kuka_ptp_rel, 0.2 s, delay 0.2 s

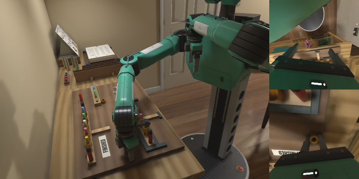R joints 83 6 -93 57 -94 83 -122, 717 6 39, 1 0 -100, 12 99 0, 30. L joints 113 7 -76 129 119 -88 82, 247 -36 294, -1 0 -100, 67 74 -1, 110. Torso joints 623. Base. Camera 1006 484 678, -51 -70 -50, -78 62 -8

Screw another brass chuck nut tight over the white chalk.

R: PTP_REL {A1 2.38, A2 6.32, A3 0.71, A4 11.26, A5 1.01, A6 2.09, A7 -3.44}
R: GRIP(20.3)
